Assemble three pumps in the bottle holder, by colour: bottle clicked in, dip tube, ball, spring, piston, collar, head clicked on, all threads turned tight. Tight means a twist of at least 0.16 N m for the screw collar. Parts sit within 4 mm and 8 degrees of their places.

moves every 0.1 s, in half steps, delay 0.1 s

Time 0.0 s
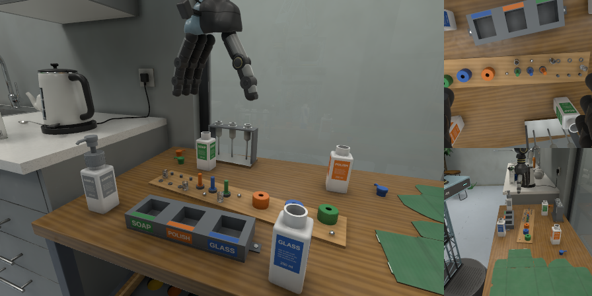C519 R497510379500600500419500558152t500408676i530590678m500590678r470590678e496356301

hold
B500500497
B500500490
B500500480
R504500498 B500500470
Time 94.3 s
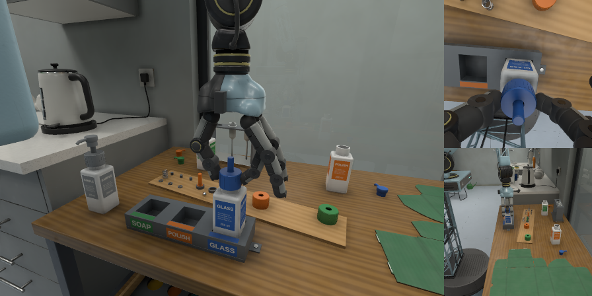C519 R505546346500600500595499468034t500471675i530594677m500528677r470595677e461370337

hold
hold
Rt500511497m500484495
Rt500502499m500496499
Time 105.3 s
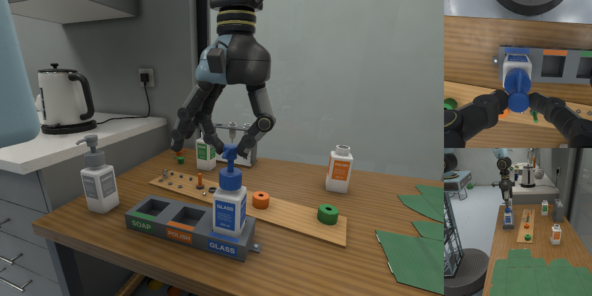C519 R505533346498600502406497535021t500477675i530595676m500521678r470608671e485355309

R500502500
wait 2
R500504500t500532485i500501499m500451470r500501499
R500508500t500537480i500501500m500445462
R500510500m500444461
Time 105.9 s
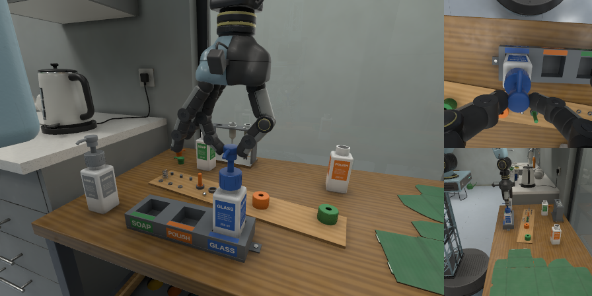C519 R505533346498600502406497535020t500478675i530595676m500521677r470607671e485355309

R500512500t500537480i500499500r500502498
R500514500
R500514500
R500514500
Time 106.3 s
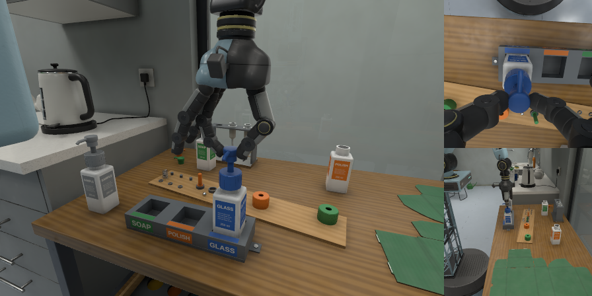C519 R505534346498600502406497535020t500478674i530594676m500521677r470602674e486356310

R500516500
hold
hold
hold
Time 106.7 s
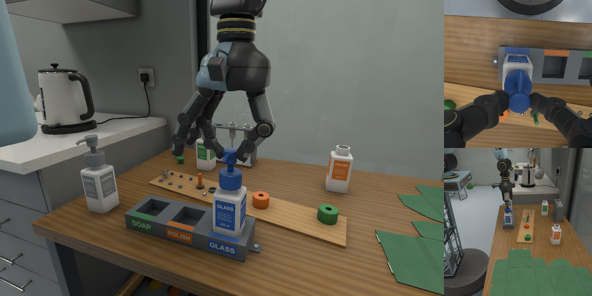C519 R505535346498600502406497535020t500479674i530594676m500522677r470602674e486357311

hold
hold
R500512500
R500518498
R500520500
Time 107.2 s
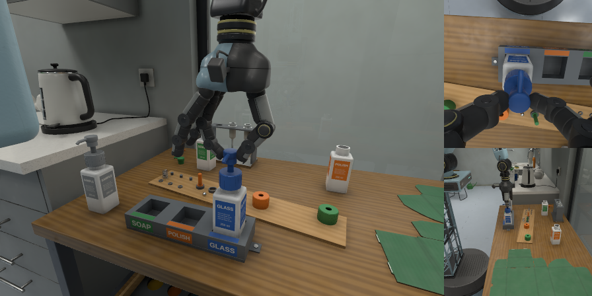C519 R505535346498600502406497535020t500479674i530594676m500522677r470602674e487357311

R500522500
hold
hold
R498516500
R498512498
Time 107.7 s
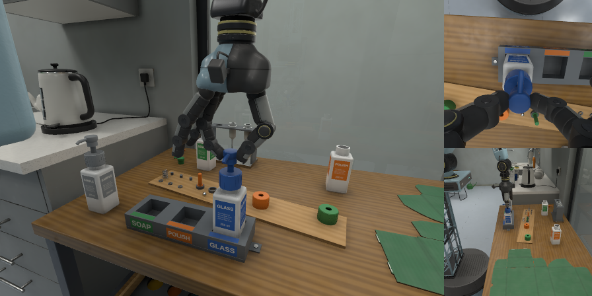C519 R505535346498600502406497535020t500479674i530594676m500522677r470602674e487357311

R500508498
R500504500
hold
hold
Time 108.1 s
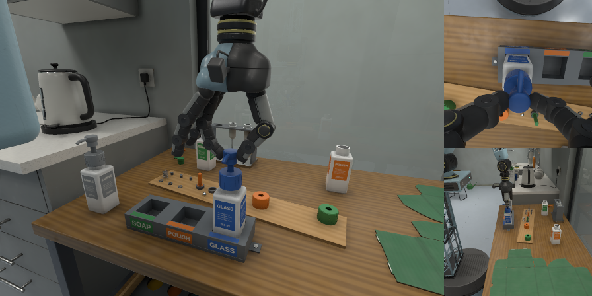C519 R505535346497600502406497535020t500479674i530594676m500521677r470602674e487357311

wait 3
R500506500t500520492m500468486r500503498
Rt500501500m500499500r500501500
R500508500t500499500m500500501
Rm500499500r500501499
Rt500499499m500499499
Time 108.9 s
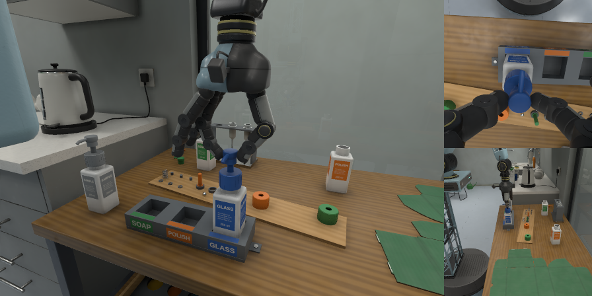C519 R505536346498600502406497535024t500477675i530594676m500525678r470602674e487357311

R500496498t500499500i500502499m500500499
R500470498t500495500i500507497m500504499r500506497
R507446505t500489501i500518490m500509500r500514491
R540456527500506500500t500486501i500520488m500512500r500517488
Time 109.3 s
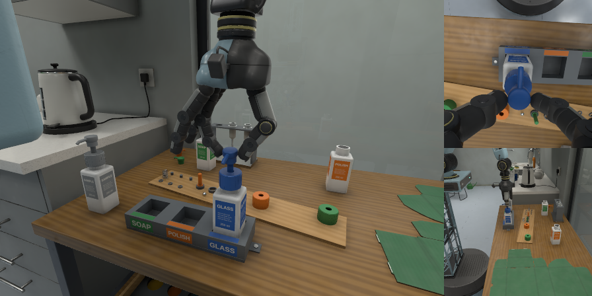C519 R505532346498600502406497535029t500474675i530599674m500526677r470605672e486356310

R575486550500514500500i500519488r500514490
R600514567498518500500i500513491m500504500r500509492e536538546
R606520570498518498500i500507494r500506495
R602520569500518498500i500503497r500505496
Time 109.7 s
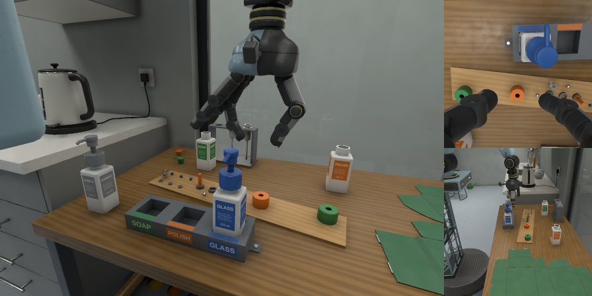C519 R521530356498600501410497544051t500462675i530622659m500536678r470621660e488357310

R602522569500518498500i500503497
R604524571500518498500
R604522571500518498500
R602522569500518498500i500505496
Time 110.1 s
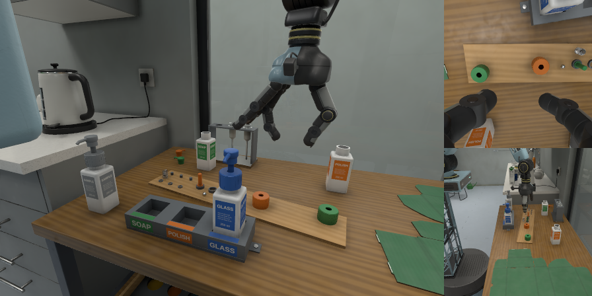C519 R542534371498600500416498555052t500462675i530622660m500536678r470624658e498368321

R604522569502518498500e541566547
R604522569502518498500i500502498
R602522569502518498500
R602522569500518498500
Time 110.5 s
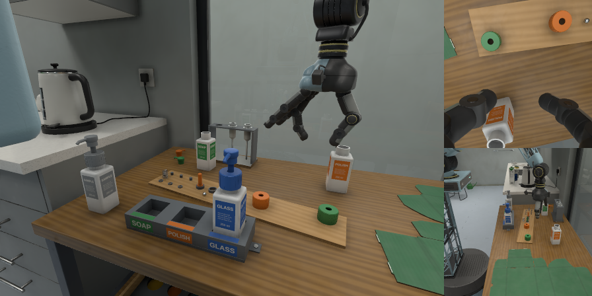C519 R564539385499600500424499565052t500462675i530625657m500536678r470624658e507382330

R602522567500518498500
R593520562502516498500
R580516554502514498500
R556512539502510498500
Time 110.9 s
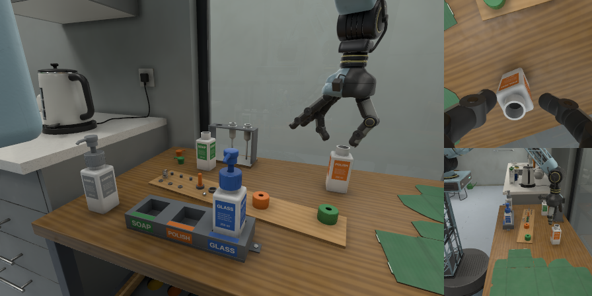C519 R584543398499600499433500574052t500462675i530625657m500536678r470624658e516399338

R533508524502506498500
R515502510
hold
hold
